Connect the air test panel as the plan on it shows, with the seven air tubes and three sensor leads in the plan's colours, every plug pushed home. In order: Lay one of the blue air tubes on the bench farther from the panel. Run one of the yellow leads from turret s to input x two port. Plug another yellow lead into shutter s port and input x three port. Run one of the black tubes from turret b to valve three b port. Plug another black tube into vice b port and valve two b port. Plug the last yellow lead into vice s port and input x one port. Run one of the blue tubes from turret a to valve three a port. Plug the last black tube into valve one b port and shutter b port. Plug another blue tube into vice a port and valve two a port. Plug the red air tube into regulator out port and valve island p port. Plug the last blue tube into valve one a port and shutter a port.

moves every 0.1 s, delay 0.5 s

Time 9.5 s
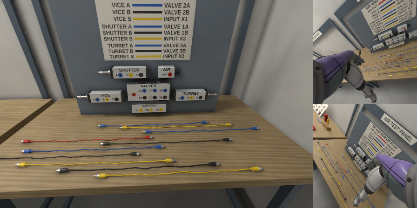C528 R536476321500600500454500589096t515488623i521606624m504606625r487607622e592477266 L455486287500600500546500411096t515512623i521394624m504394625r487393622e417483229 E473528

hold
R500498500 L500498499
R501491499e500493500 L501491499e501492499
R501483498e501485499 L501483499e502484498
R501476498501500500500e500479498 L501476499501500500500e503478498
R500472499e496476498 L500472499e505477498
R500474500e497476498 L500474499e504477498
R500477500e499478498 L500477500e503479499
R500480500e501479498 L500479500e502480499
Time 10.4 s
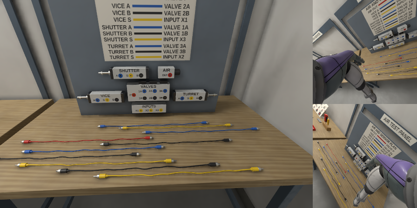C528 R536475321500600500454500589096t515488623i521606624m504606625r487607622e592478266 L455485287500600500545500411096t515512623i521394624m504394625r487393622e418483229 E473528

R500477500e500478498 L500477500e503479499
R500479500e501478498 L500479500e502480499
R500479500e501478498 L500479500e502480499
R499483502e502479499 L500483501e500482499
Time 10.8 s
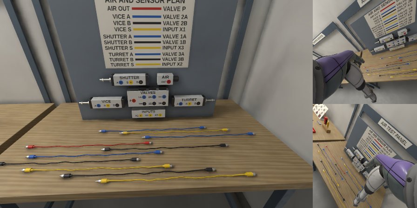C528 R535473322500600501454499589096t515488623i521606624m504606625r487607622e590477267 L454483288500600501546501411096t515512623i521394624m504394625r487393622e419483230 E473528

R499489503e505482500 L499489502e498485499
R499497503499500500500 L498497503499500500500
hold
L500502501
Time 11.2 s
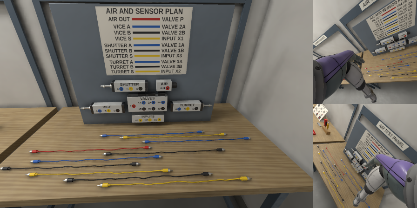C528 R534474324500600501454500589096t515488623i521606624m504606625r487607622e588477269 L453483290500600501546501411096t515512623i521394624m504394625r487393622e418484232 E473528

hold
hold
B501500499
B506499490
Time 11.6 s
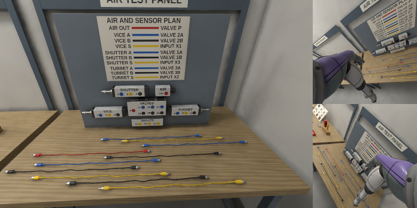C528 R533477327501600500454501589096t515488623i521606624m504606625r487607622e589477271 L451487293500600500545500411096t515512623i521394624m504394625r487393622e417485234 E473528

B515498476
B526496459
R499501504 B536495445
B542494436
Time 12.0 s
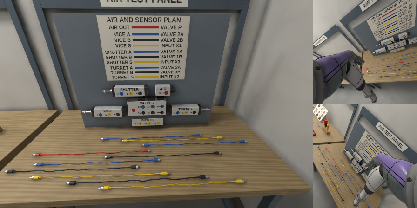C528 R533477327500600500454500589096t515488623i521606624m504606625r487607622e588477271 L452487293500600500545500411096t515512623i521394624m504394625r487393622e417485234 E473528

B545493431
B546492428
B543492432
B538493439
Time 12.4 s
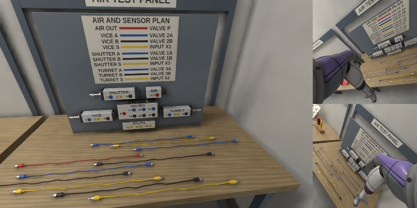C528 R533477327500600500454500589096t515488623i521606624m504606625r487607622e588477272 L452487293500600500545500411096t515512623i521394624m504394625r487393622e417485231 E473528

B531495450
B522497464
B512498480
hold
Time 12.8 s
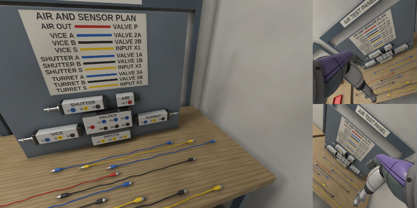C528 R533477327500600500454500589096t515488623i521606624m504606625r487607622e588477271 L452487293500600500545500411096t515512623i521394624m504394625r487393622e417485229 E473528

hold
hold
L499500500
hold
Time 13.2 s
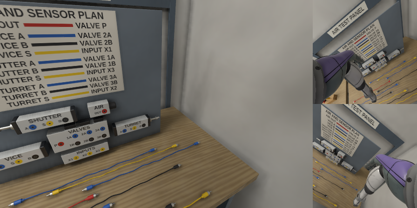C528 R533477327500600500454500589096t515488623i521606624m504606625r487607622e588477270 L452487293500600500545500411096t515512623i521394624m504394625r487393622e417485232 E473528

hold
hold
hold
hold
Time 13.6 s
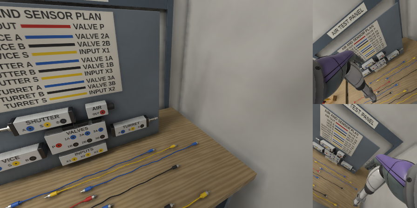C528 R533477327500600500454500589096t515488623i521606624m504606625r487607622e588477271 L452487293500600500545500411096t515512623i521394624m504394625r487393622e417485235 E473528

hold
Lm500501500
Li498500500m500515500r500508501
Li496500500m500547485r500538496
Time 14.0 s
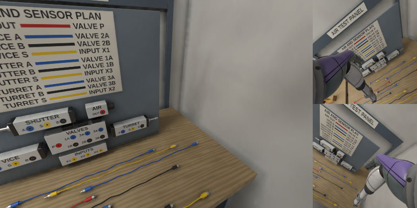C528 R533477327500600500454500589096t515488623i521606624m504606625r487607622e588477271 L452487293500600500545500411096t515512623i521394624m504394625r487393622e417485234 E473528

Li495500500m501555465r502563471
Lm502541453r502553451
Li498500500m502517465r503526455
Lr501504473
Lr500500490
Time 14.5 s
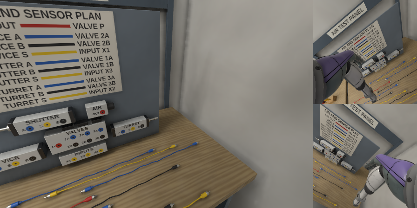C528 R533477327500600500454500589096t515488623i521606624m504606625r487607622e588477271 L452487293500600500545500411096t515512623i521394624m504398625r488395622e417485234 E473528

Lr500499495
Rm500499500
Ri498500500m500485500r500492501 Lr500500499
Ri496500500m500453485r500462496
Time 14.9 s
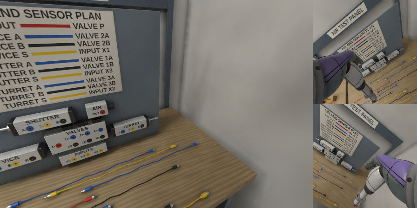C528 R533477327500600500454500589096t515488623i521606624m504606625r487607622e588477271 L452487293500600500545500411071t515512623i516396624m506456579r490460577e417485234 E473528

Ri495500500m501445465r502437471
Rm502459453r502447450
Ri498500500m502483465r503474455
Rr501496474
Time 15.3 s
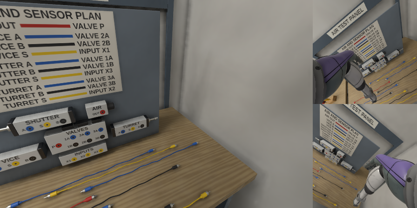C528 R533477327500600500454500589096t515488623i521606624m504606625r487607622e588477271 L452487293500600500545500411072t515512623i515394624m506457575r490460566e417485234 E473528

hold
Rr500501495
E509505
E533521
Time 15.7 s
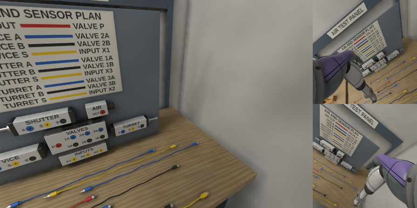C528 R533477327500600500454500589073t515488623i516604624m505548591r489544593e588477271 L452487293500600500545500411072t515512623i515394624m506457575r490460566e417485234 E473528

E564540
E589556
E594559
E576548
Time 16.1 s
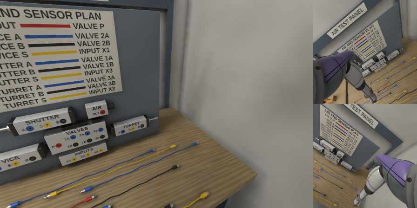C528 R533477327500600500454500589071t515488623i515605624m506543575r490540567e588477271 L452487293500600500545500411072t515512623i515394624m506457575r490460566e417485234 E473528

hold
hold
hold
hold
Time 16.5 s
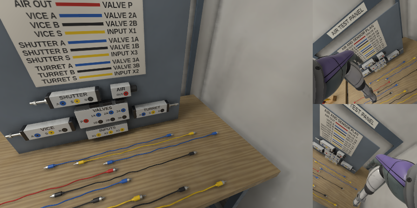C535 R553474320500600500473500596072t515488623i515606624m506543575r490540566e596474253 L466484303500600500526500404072t515512623i515394624m506457575r490460566e420482252 E485535

hold
hold
hold
hold
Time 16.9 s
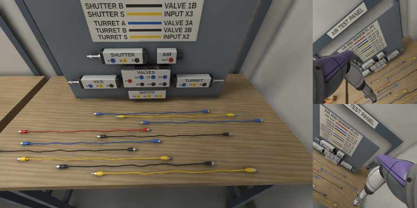C544 R574470306500600500498500600072t515488623i515606624m506543575r490540566e599470231 L486480311500600500502500400072t515512623i515394624m506457575r490460566e429478273 E499544

L502501502500500499500
L506503504500501497500
L510506507500502494500
L515509509499503492500
L518511512499504489500
L523512513498505486500
L527513514497505484500
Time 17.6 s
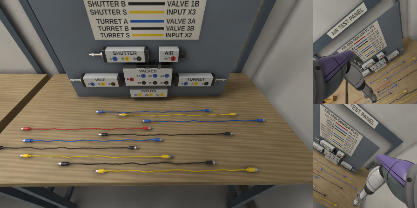C545 R575470305500600500499500600072t515488623i515606624m506543575r490540566e599470230 L488480312500600500500500400072t515512623i515394624m506457575r490460566e430478275 E500545

L531514514497505481500
L534515514496505478500
L535514513494505474500e494527515
L535511511492505472500
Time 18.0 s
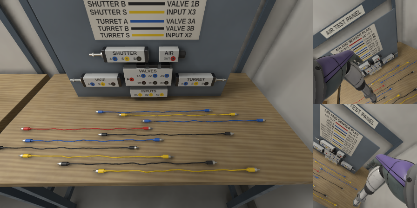C545 R575470305500600500499500600072t515488623i515606624m506543575r490540566e599470230 L493483315509600499497499400072t515512623i515394624m506457575r490460566e430482278 E500545

L535508510491504469500
L533505509489503467500
L530502509486503464500
L524497508484503463500e495543511
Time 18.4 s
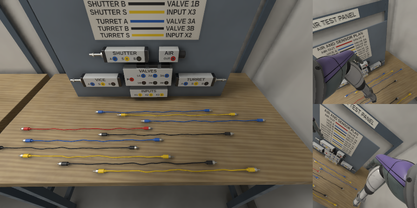C545 R575470305500600500499500600072t515488623i515606624m506543575r490540566e599470230 L508489321537593492488497401072t515512623i515394624m506457575r490460566e429491285 E500545

L517493509483502461500
L508490511481501458500
L498489514479501457500e495554503
L487488517477501456500e495553499
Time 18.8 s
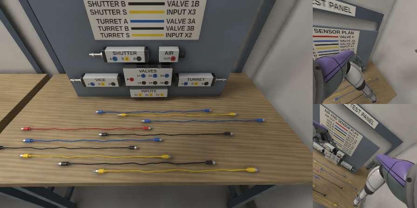C545 R575470305500600500499500600072t515488623i515606624m506543575r490540566e599470230 L524492325571567478479491403072t515512623i515394624m506457575r490460566e428505291 E500545

L475490520476500455500e495555494
L463494523476499455500e495554490
L451501527476498453500
L442510528477497454500
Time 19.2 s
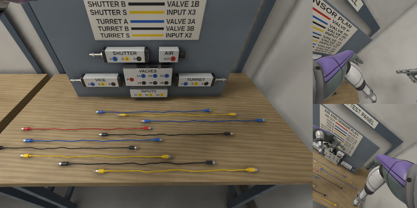C545 R575470305500600500499500600072t515488623i515606624m506543575r490540566e599470230 L533487328593512466468482407072t515512623i515394624m506457575r490460566e427524296 E500545

L433519528478497454500
L426532525478496453500e500555473
L425546520480495454500e497548469
L423559514481494454500e496545465
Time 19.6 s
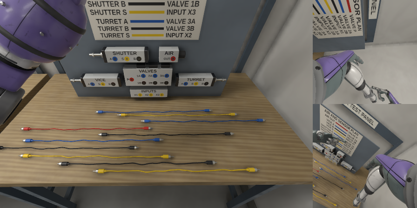C545 R575470305500600500499500600072t515488623i515606624m506543575r490540566e599470230 L523480336579444473454477414071t515512623i515394624m506457575r490460566e424546293 E500545

L426569506482495456500e498543462
L430576499483495457500e497537461
L434582493484494456500e497531461
L440583487486492457500e497525463
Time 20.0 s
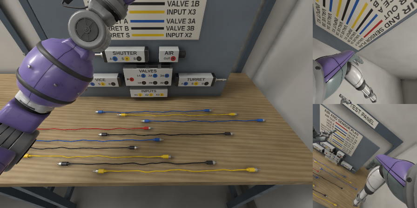C545 R575470305500600500499500600072t515488623i515606624m506543575r490540566e599470230 L498484347535406497445482418071t515512623i515394624m506457575r490460566e423568285 E500545

L446582482487491459500e498520466
L454578479488490459500e501517471
L463573480489489459500e505513480
L475564483490489461500e509510490
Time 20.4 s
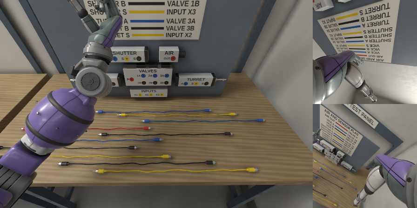C545 R575470305500600500499500600072t515488623i515606624m506543575r490540566e599470230 L460514353464411527445497417071t515512623i515394624m506457575r490460566e420585269 E500545

L485560486490489461500e513508497
L496552488490490464500e515506503
L504545489490490467500e516505506
L509538490491491471500e515504507
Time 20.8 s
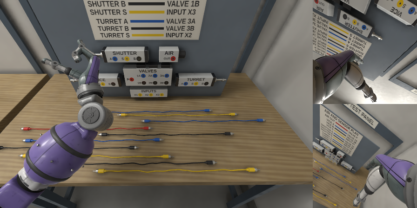C545 R575470305500600500499500600072t515488623i515606624m506543575r490540566e599470230 L435550346418454534457510410071t515512623i515394624m506457575r490460566e419594254 E500545

L511531490491492476500e512502507
L512525490492494481500e510501506
L512520491493495484500e509501505
L510515492494496488500e507501504
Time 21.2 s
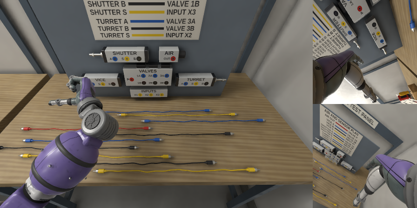C545 R575470305500600500499500600072t515488623i515606624m506543575r490540566e599470230 L427577339403508523479515403071t515512623i515394624m506457575r490460566e423597251 E500545

L507510495496497492500e505501503
L505506497498498495500e503501502
hold
hold
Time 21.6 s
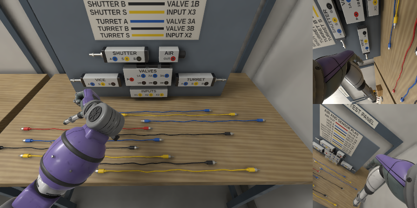C545 R575470305500600500499500600072t515488623i515606624m506543575r490540566e599470230 L431591335409541510493508401071t515512623i515394624m506457575r490460566e428598254 E500545

hold
hold
R502502500
R507504500500501500500
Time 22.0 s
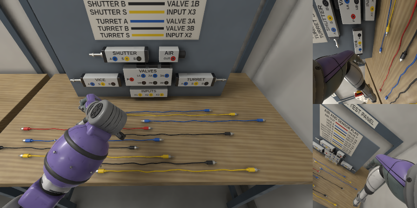C545 R575470305500600500499500600072t515488623i515606624m506543575r490540566e599470230 L435598332417556502499502400071t515512623i515394624m506457575r490460566e430599255 E500545

R513508501499502501500
R518512501499502502500
R523516501499503502500
R527520501498503502500
R530526501497503502500
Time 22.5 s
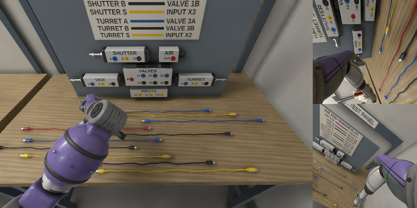C545 R576470305500600500500500600072t515488623i515606624m506543575r490540566e600470230 L435598332417556501499502400071t515512623i515394624m506457575r490460566e430599255 E500545

R532532501497504503500
R534538501497504503500
R532542501496503503500
R531550501495502504500
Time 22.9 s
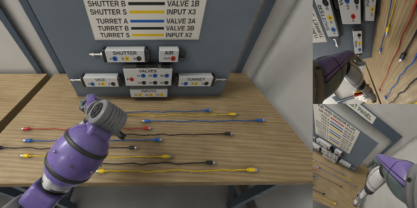C545 R584476305498600498503502600072t515488623i515606624m506543575r490540566e604474229 L435598332417556501499502400071t515512623i515394624m506457575r490460566e430599255 E500545

R528556502495501505500
R522560503495500505500
R515565503495499505500
R506568504495497505500
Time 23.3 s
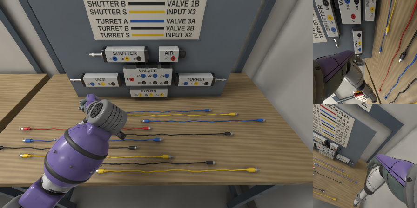C545 R597490306493600494508506599072t515488623i515606624m506543575r490540566e613484227 L435598332417556501499502400071t515512623i515394624m506457575r490460566e430599255 E500545

R498571505495495505500
R489572506495493504500
R482574507496492503500e503560511 Le500500499
R479572509498492501500e498561512
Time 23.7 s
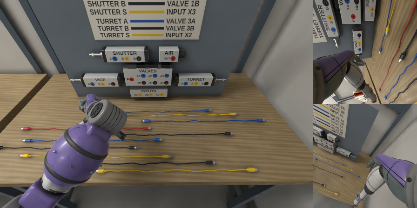C545 R608514306486598487509514599072t515488623i515606624m506543575r490540566e623501227 L435598332417556501499501400071t515512623i515394624m506457575r490460566e430599255 E500545

R477575513499492497500e491565518
R481574516499494492500e486562518
R486570518501495487500e481557519
R492562518501496483500e479549516
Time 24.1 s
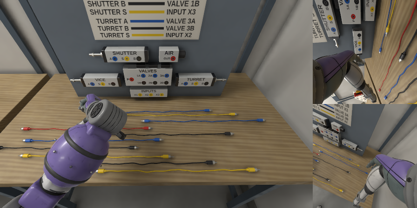C545 R606545308481596479500521598072t515488623i515606624m506543575r490540566e629525230 L435598332417556501499501400071t515512623i515394624m506457575r490460566e430599255 E500545

R495554516501496481500e477543515
R495546516502497480500e476538514
R494540515502497479500e475535512
R492532514503497479500e474531512
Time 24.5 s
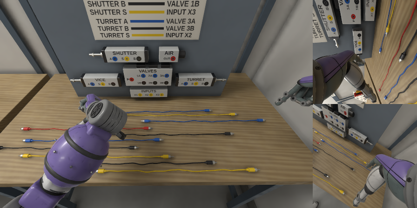C545 R597576314489596475491524597072t515488623i515606624m506543575r490540566e626552236 L435598331417556501499501400071t515512623i515394624m506457575r490460566e430598255 E500545

R489527513503497479500e473529511
R486521512504497480500e472527511
R483514512504497480500e471525510
R481508511505497482500e471521510
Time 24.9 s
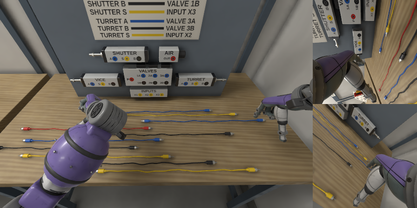C545 R596598321517596478492524597072t515488623i515606624m506543575r490540566e616571243 L435598332417556501499501400071t515512623i515394624m506457575r490460566e430599255 E500545

R479503509505497483500e472519509
R477499508506498484500e472518508
R476494507506498485500e472515508
R477491506506498487500e474512507
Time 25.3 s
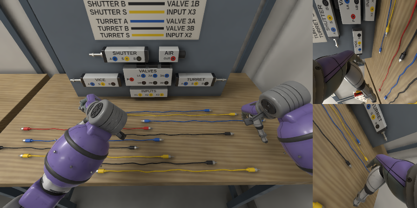C545 R591608327545588484494521598072t515488623i515606624m506543575r490540566e605583248 L435598332417556501499501400071t515512623i515394624m506457575r490460566e430599255 E500545

R477490504506499488500e476510506
R478489503506499490500e477509505
R480488502506499491500e480508504
R483489501505500492500e483506503
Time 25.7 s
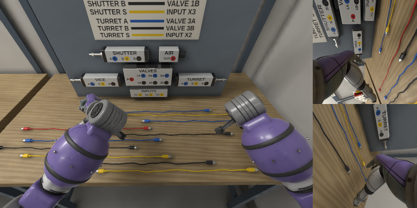C545 R582608331565576492495515599072t515488623i515606624m506543575r490540566e592592252 L435598332417556501499501400071t515512623i515394624m506457575r490460566e430599255 E500545

R485490500504500494500e485505503
R487490500504500495500e487504502
R490493500503500496500e490503502
R493494500502500497500e494501501
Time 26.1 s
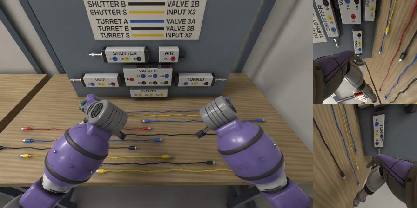C545 R573604333576565500495507600072t515488623i515606624m506543575r490540566e582597255 L435598332417556501499502400071t515512623i515394624m506457575r490460566e430599255 E500545

R496497499501500498500e496501501
hold
R500500500
hold
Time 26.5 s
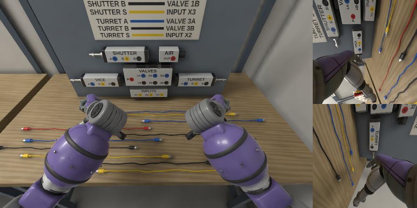C545 R567599333581558504495500600072t515488623i515606624m506543575r490540566e575599256 L435598332417556501499501400071t515512623i515394624m506457575r490460566e430599255 E500545

hold
R500503507t500502501i500498501 L500503507t500498501i500502501
R500506515t500507502i500493502 L500506515499500500500t500493502i500507502
R500508523t500512501i500488501 L500508522t500488501i500512501
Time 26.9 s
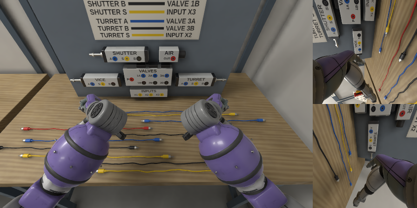C545 R566598333583556505495499600072t515488623i515606624m506543575r490540566e573599257 L435598332417556501499501400071t515512623i515394624m506457575r490460566e430599255 E500545

R500510528t500513501i500488501 L500509526t500488501i500512501
R499512533i500492499 L500511532t500491499i500508499
R499514537i499491499 L500514536t500492499i500509499
R499518539i499490499 L500518538t500490500i500510500
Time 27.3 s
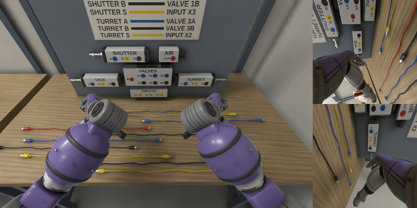C545 R566598335583556504495499600070t515489623i515604624m506543575r490540566e573599257 L435599334417556501499501400070t515511623i515396624m506457575r490460566e431599256 E500545

R500522540t500502498i500488500 L500522538t500487500i500512500
R499525535501499501500t500507499i501487500 L500525533t500488500i500512500
R499527528t500510499i500488500 L500526526t500490500i500512500
R499527520t500511500i500488500 L500526519t500491500i500512500
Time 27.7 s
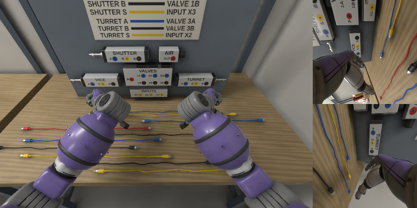C545 R566603347583556504496500600047t515504627i515589626m506543575r490540566e569597263 L435603345417556500500500400048t515497624i515411626m506457575r490460566e434597261 E500545

R499524515t500511500i500496500 L500525513t500491500i500505500
R500520510t500510500i500495500 L500521508t500494500i500503500
R500516507t500510500 L500517505t501493498i501511497m500500498r500500499
R500510503t500501500i500499500 L500509503t500499500i500503500m500499500r500500501
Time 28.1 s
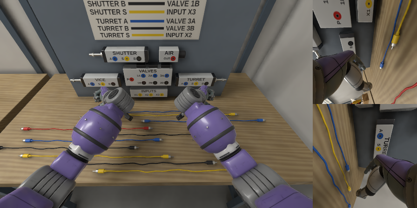C545 R566612363583556504496499600035t515508624i515574625m506543575r490540566e563593271 L435612360417556500500500400027t515483624i515426626m506457575r490460566e440593269 E500545

Rt500508498i501489497m500500498r500500499 L500503501t500498500i500502500r500500501
Rt500502500i500499500m500500499r500500501 Lt501486496i502511496m500500498r500500498
R500500500t500504500r500500501 Lt499500500i499498500m499500500r500500499
Rt500502501m500500501 Lt500502501
